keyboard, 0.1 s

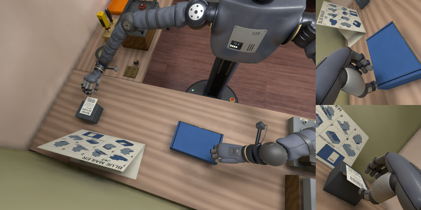R -501 822 453, -34 66 -67, -19 -74 -64, 37, tips 15 21 124, 21 73 125, 4 73 125, -13 73 122, -27 75 109. L 200 753 79, -2 100 -5, 98 1 -22, 26, tips 15 -26 124, 21 -67 125, 4 -67 125, -13 -68 121, -27 -70 109. Base. Camera 929, -10 91 39, 99 11 0

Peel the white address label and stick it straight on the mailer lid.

R> a2 f5 s5 x10 thumb -1 -5 2 index 0 0 1 middle 0 -3 1 ring 0 -3 0 little 0 -3 0
